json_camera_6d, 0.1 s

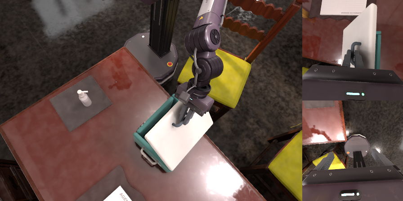R -235 -474 850, -3 36 93, -64 -73 26, 110. L 113 65 690, -21 75 63, -70 -56 44, 10. Camera 997, 3 -36 -93
{"right": {"position": [-0.235, -0.474, 0.850], "rotation": [-0.771, 0.584, -0.255, -0.636, -0.727, 0.258], "gripper": 0.110}, "left": {"position": [0.113, 0.065, 0.690], "rotation": [-0.685, 0.352, -0.637, -0.699, -0.565, 0.439], "gripper": 0.010}}

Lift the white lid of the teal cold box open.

{"right": {"position": [-0.235, -0.473, 0.850], "rotation": [-0.771, 0.583, -0.255, -0.636, -0.727, 0.259], "gripper": 0.110}, "left": {"position": [0.143, 0.086, 0.666], "rotation": [-0.672, 0.366, -0.643, -0.712, -0.559, 0.426], "gripper": 0.000}}
